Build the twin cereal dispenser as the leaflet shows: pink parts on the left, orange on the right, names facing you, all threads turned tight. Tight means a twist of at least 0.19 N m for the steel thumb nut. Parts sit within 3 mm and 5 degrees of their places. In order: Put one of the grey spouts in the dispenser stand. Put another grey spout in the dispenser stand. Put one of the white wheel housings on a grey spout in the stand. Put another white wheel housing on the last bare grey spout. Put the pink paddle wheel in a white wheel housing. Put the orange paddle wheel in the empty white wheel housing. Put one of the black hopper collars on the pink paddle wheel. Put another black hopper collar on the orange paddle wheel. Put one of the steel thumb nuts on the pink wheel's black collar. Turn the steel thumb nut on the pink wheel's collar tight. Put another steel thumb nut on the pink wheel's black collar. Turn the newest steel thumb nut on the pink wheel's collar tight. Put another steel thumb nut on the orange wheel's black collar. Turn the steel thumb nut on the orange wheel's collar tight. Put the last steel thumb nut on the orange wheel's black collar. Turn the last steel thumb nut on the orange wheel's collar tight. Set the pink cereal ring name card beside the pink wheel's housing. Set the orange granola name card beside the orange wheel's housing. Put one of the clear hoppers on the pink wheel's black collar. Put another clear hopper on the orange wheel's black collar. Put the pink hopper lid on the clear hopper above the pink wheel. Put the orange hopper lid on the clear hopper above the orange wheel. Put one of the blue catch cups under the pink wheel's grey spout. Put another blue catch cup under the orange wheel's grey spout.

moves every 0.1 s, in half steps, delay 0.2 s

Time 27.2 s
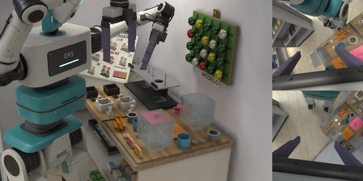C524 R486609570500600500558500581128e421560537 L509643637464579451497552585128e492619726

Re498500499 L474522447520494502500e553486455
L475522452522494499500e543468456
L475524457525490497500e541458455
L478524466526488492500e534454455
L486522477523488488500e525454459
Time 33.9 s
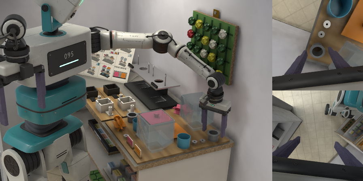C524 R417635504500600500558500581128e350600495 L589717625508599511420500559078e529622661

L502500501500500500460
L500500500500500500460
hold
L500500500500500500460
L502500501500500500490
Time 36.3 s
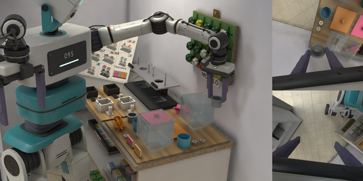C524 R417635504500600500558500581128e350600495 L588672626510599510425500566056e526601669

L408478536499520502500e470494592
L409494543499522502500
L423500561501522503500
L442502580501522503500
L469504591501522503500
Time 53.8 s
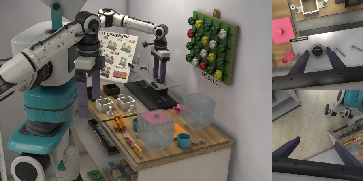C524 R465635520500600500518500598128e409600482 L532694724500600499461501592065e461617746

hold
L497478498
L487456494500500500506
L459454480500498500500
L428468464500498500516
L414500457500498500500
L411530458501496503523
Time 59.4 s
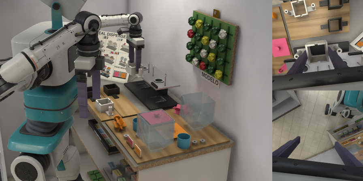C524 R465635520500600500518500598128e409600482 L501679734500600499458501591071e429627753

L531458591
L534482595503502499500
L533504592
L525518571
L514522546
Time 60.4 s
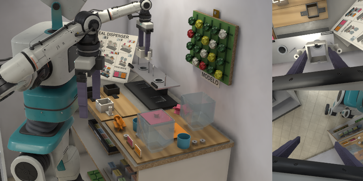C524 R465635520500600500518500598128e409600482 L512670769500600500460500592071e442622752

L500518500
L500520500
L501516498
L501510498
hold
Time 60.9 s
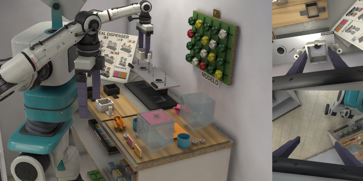C524 R465635520500600500518500598128e409600482 L512673769500600500460500592071e441622752

hold
hold
L500522500
L500544500
L500554500e493510500
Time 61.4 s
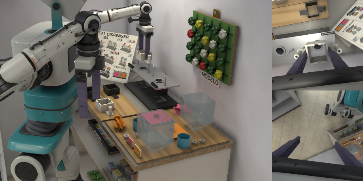C524 R465635520500600500518500598128e409600482 L513675769500600500460500592071e441622752

L500552500
L499540502
L497528501
L500516500
hold
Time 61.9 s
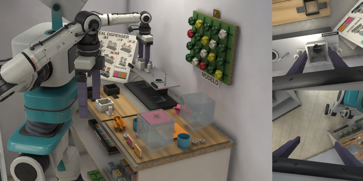C524 R465635520500600500518500598128e409600483 L512688769500600500460500592071e440624753

hold
L500502500
L500504500500500500515
hold
hold
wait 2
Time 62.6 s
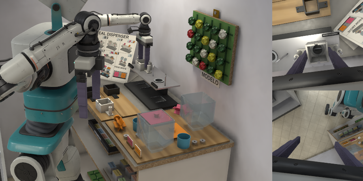C524 R465635520500600500518500598128e409600483 L512689769500600500460500592080e439624753

hold
L500478500
L502456501
L504444500
L507440497
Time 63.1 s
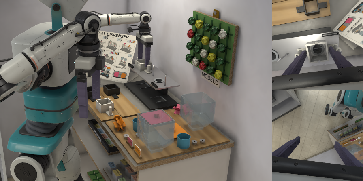C524 R465635520500600500518500598128e409600483 L512686769500600500460500592086e439624753

L498448480498500503500
L484464457498498508503
L464496436497498510500
L449524422494498510500
L439538419494498510500
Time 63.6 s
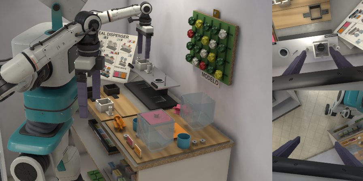C524 R465635520500600500518500598128e409600483 L511674763497600499459500591086e441623752

L437540418494498510500e458510500
L440540417494498510500e465512500
L440540417493498512500e468510499
L437540418493498512500
L439540416492498509503
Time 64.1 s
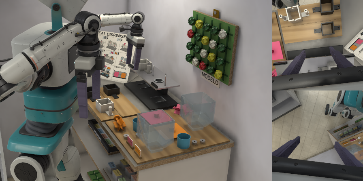C524 R465635520500600500518500598128e409600483 L494684740488599495458499591089e429625753

L439540416494496510500
L439540416493496512500
L440540417491498511500e489500498
L440538417492498509500e495506497
L442536418494498510500
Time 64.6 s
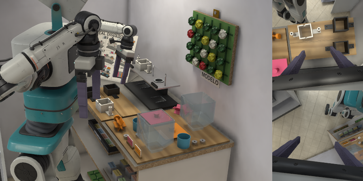C524 R465635520500600500518500598128e409600483 L477695718478597490456499590092e423625753

L445536425495498509500
L455528440495498509500
L469518455
L484510476496500502500
L495504492
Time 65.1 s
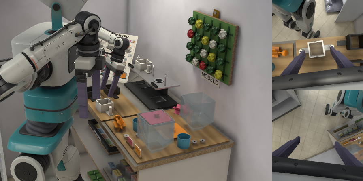C524 R465635520500600500518500598128e409600482 L462704698470594485454499589092e424625753

hold
hold
L501520503
L501538503500498500500
L501544503
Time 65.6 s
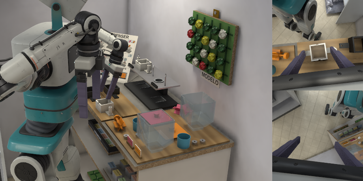C524 R465635520500600500518500598128e409600482 L461705696470594484454500589092e425624753

L502544501
L500540500e514506499
L500532500
L502518501
L500506500
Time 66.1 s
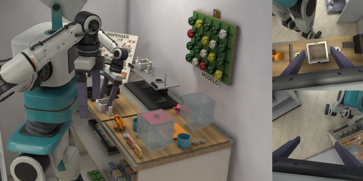C524 R465635520500600500518500598128e409600483 L461717697469594484453500589092e430624753

hold
L500500500500500500460
L500500500500500500460
L500500500500500500460
L500500500500500500460
L500500500500500500460
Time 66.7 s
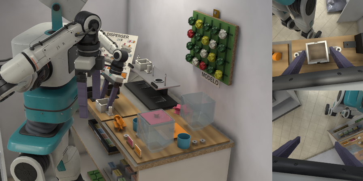C524 R465635520500600500518500598128e409600483 L461719697469594484453500588078e431624753

L500500500500500500490
L500500500500500500490
L500500500500500500490
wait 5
L505480503500510500500
L513462506500520500500
L520462510500528500500
L523470512502536501500
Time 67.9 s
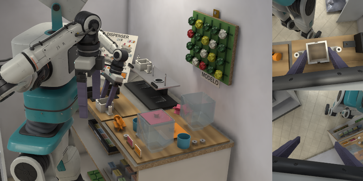C524 R465635520500600500518500598128e409600483 L462717697469594485456500590071e430624753

L525472513502538501500
L527472514500536500500
L525472513500536500500
L524474514500538500500
L526474516500538500500
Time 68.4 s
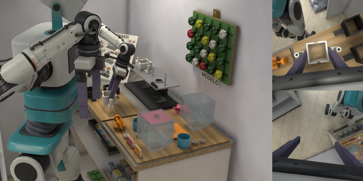C524 R465635520500600500518500598128e409600483 L468708700466594496487500599071e438624753

L527472514500536500500
L528472512500536500500
L527472514502536501500
L527472514502538501500
L527472514500538500500
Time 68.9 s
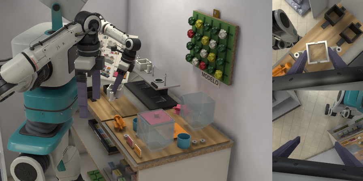C524 R465635520500600500518500598128e409600483 L476700704467594508523500597071e446624751

L527470514500536500500
L528470512500536500500
L528472512500536500500
L528472512501536498500
L528470512501538498500
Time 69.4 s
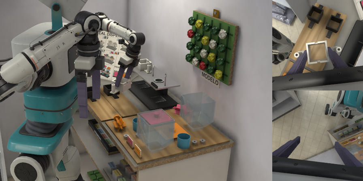C524 R465635520500600500518500598128e409600483 L483692708471594519556501583071e452623750

L528470512502538501500
L528472512502536501500
L528470512500536500500
L528470512500536500500
L529470510500536500500
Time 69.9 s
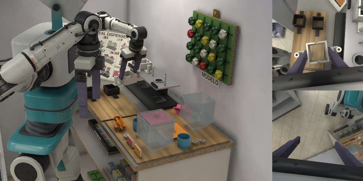C524 R465635520500600500518500598128e409600483 L491684711480594528582500557071e455622749

L529470510500536500500
L529470510501536498500e501490498
L529472510501538498500e498490499
L529474510500538500500e496494500
L529476510500536500500
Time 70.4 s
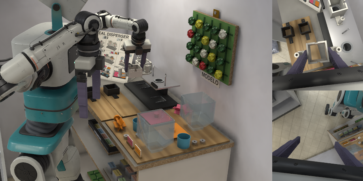C524 R465635520500600500518500598128e409600482 L499675714491594533597500525071e456620748

L532476510500536500500
L532478510500536500500
L530480509501538498500
L530482509501538498500
L530486509500536500500
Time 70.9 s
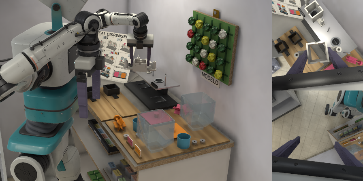C524 R465635520500600500518500598128e409600483 L508669717503594534599501489071e456619749

L532488510500536500500
L532490510501538498500
L530494509501538498500
L532498510500536500500
L533500508500536500500
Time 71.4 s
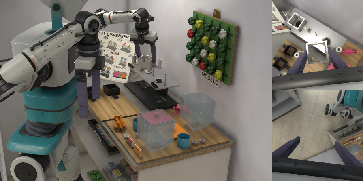C524 R465635520500600500518500598128e409600483 L516665719516594531589500454071e453619749

L533502508500536500500
L530502509501538498500
L530504509501538498500
L531504507500536500500
L531504507500536500500
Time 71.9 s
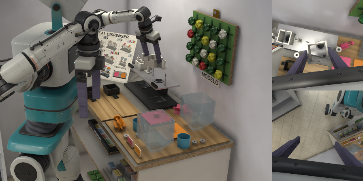C524 R465635520500600500518500598128e409600483 L525665722525594523567500426071e450620750

L525512506500530500500
L519518504500522500500
L510514503501512498500
L502504501499504497500
hold
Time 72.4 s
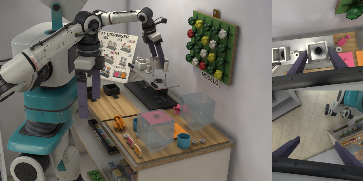C524 R465635520500600500518500598128e409600483 L532668723531594515541501409071e449621751

hold
hold
hold
L502508501
L501518503499500502500
L499520502
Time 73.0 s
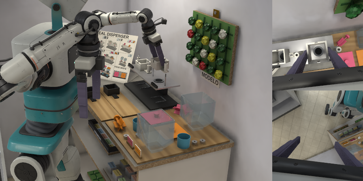C524 R465635520500600500518500598128e409600483 L533669723532594514540500408071e448622751

L500518500
L500510500
hold
hold
L498522499
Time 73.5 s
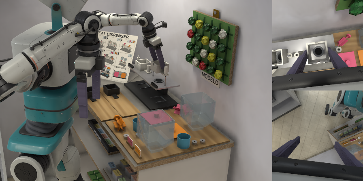C524 R465635520500600500518500598128e409600483 L533673724531594513540500408071e447622751

L500544500
L500554500
L500552500
L500542500
L498530499
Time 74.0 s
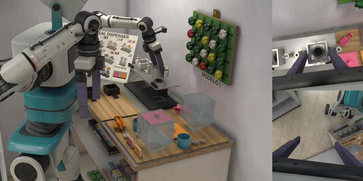C524 R465635520500600500518500598128e409600483 L533681724531594513540500408071e446622751

L498516499
hold
L500502500
hold
L500502500500500500515
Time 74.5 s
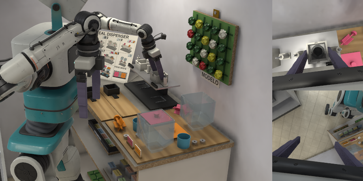C524 R465635520500600500518500598128e409600483 L533688724532594514540500408071e446623751

hold
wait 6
L503500499
hold
hold
hold
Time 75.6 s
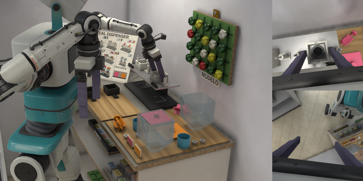C524 R465635520500600500518500598128e409600483 L533688724532594514540500408086e446623751

L500480500
L501458498
L499446495
L497442489502504501500
L494434475503514502500
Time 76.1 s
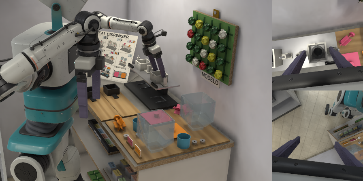C524 R465635520500600500518500598128e409600483 L533682723532594514540500408086e446623751

L494430459504522500494
L504450447507528500500
L517480438508532502488
L529506433506534501500
L534524432505536499493
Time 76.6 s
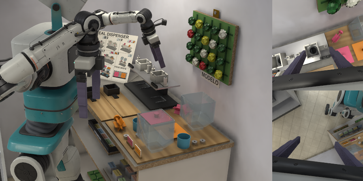C524 R465635520500600500518500598128e409600483 L533667713534593512522505403078e451621750

L536534433508534498500
L538538434508534498493
L543540437505534499500e544496477
L547542442505534499494
L553548448507534497500
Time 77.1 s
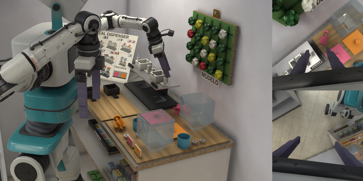C524 R465635520500600500518500598128e409600483 L543675694537593507488512401060e465620745

L556558454505534496495
L563562466505534496500
L568566473505532496497
L566566479503526495500
L557562483503520495500
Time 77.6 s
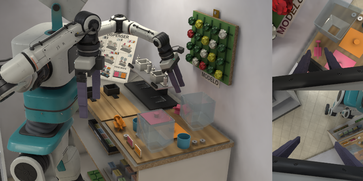C524 R465635520500600500518500598128e409600483 L559690681540592500458518411046e478622736

L544550489
L532536494
L518518497
hold
hold
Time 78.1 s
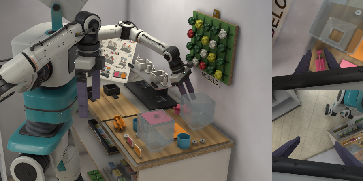C524 R465635520500600500518500598128e409600483 L571704677541591497448521417046e487628728

L499500502500502500500
L500500500
hold
L502502501
L502524504500498500500e501500498
L502546508498498499500
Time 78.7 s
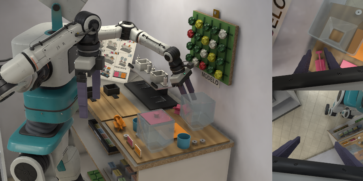C524 R465635520500600500518500598128e409600483 L571704677542591496447521418046e487628727

L504554509
L503556511
L504550509
L505540508
L503522502
